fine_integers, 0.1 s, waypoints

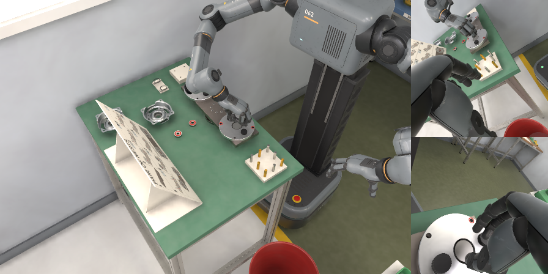R 428 -98 97, -2 4 -100, -44 89 4, 32, tips 17 23 124, 26 71 125, 6 71 125, -13 40 67. L 449 380 242, 0 0 -100, 0 100 0, 96, tips 17 13 122, 29 -106 123, 6 -107 125, -18 -107 121. Base. Camera 1109 502 1124, -41 -47 -78, -74 68 -3
42819,-9776,9655,7149,-30477,-628,3163,1669,2271,12367,2571,7096,12470,560,7072,12466,-1311,4034,6670,44948,38003,24174,62,-31414,-7,9600,1694,1268,12195,2906,-10601,12348,560,-10693,12458,-1799,-10700,12100,0,0,0

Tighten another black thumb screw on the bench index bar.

43482,-6105,8404,15727,-26995,-510,3236,1656,2190,12397,2589,7088,12472,560,7146,12472,-1320,3981,6649,44942,38026,24178,150,-31432,30,9600,1694,1266,12196,2906,-10599,12348,560,-10692,12458,-1799,-10700,12100,0,-3,6
